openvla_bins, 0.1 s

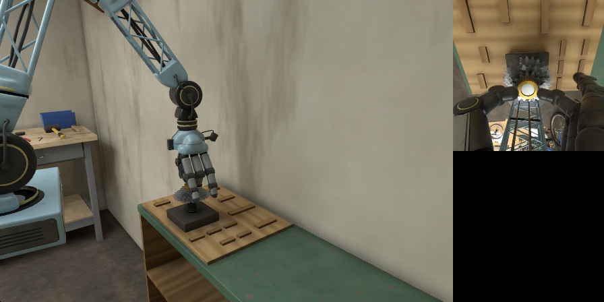R -112 102 985, 2 96 28, 51 23 -83, 32, tips 0 -30 158, 30 95 176, 0 25 160, -30 102 174. Camera 505, -2 -96 -28

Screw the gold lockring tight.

128 128 128 129 161 137 28 128 128 128 128 128 128 128 128 128 128 128 128
